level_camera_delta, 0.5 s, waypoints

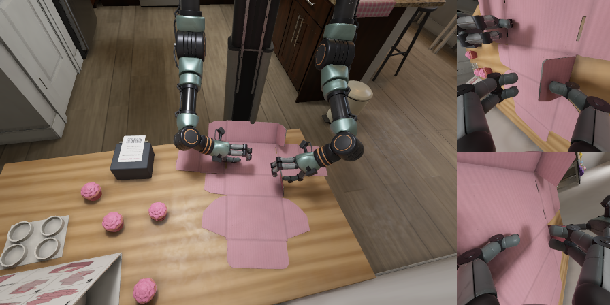R 104 681 467, 86 50 5, 50 -83 -26, 41, tips 0 -29 128, 12 30 131, -12 30 131. L 210 655 383, -66 75 0, 75 66 0, 45, tips 0 32 130, 12 -30 131, -12 -30 131. Base. Camera 1506, 5 81 59, 100 -6 0

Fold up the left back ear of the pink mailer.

R500508502499499498513t500488502i500500500m500500500 L451524496500500506498t500499499i500500500m500500500 B500500500
